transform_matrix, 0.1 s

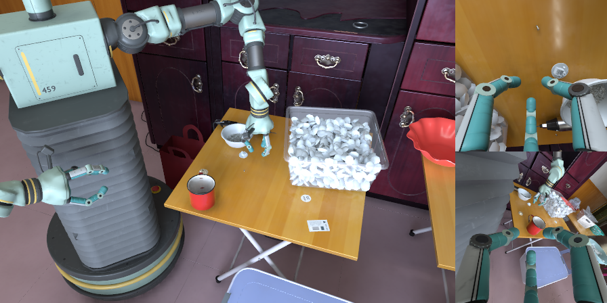R 339 19 767, -26 90 -34, 95 29 5, 46, tips 0 -31 147, 27 16 146, -27 16 147. L 230 556 590, 2 2 -100, -44 -90 -3, 41, tips 0 29 147, 24 -14 147, -24 -14 147. Camera 1108 68 1410, -71 29 -64, 41 91 -3
right matrix: -0.143 0.955 -0.260 0.339 0.314 0.293 0.903 0.019 0.939 0.048 -0.342 0.767; gripper: 0.046; thumb: 0.000 -0.031 0.147; index: 0.027 0.016 0.146; middle: -0.027 0.016 0.147
left matrix: 0.896 -0.443 0.018 0.230 -0.443 -0.896 0.019 0.556 0.008 -0.025 -1.000 0.590; gripper: 0.041; thumb: 0.000 0.029 0.147; index: 0.024 -0.014 0.147; middle: -0.024 -0.014 0.147

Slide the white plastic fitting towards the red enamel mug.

right matrix: -0.143 0.955 -0.260 0.339 0.314 0.293 0.903 0.019 0.938 0.048 -0.342 0.766; index: 0.027 0.016 0.147
left matrix: 0.856 -0.516 -0.039 0.217 -0.516 -0.856 0.004 0.530 -0.036 0.016 -0.999 0.590; index: 0.025 -0.014 0.147; middle: -0.025 -0.014 0.147
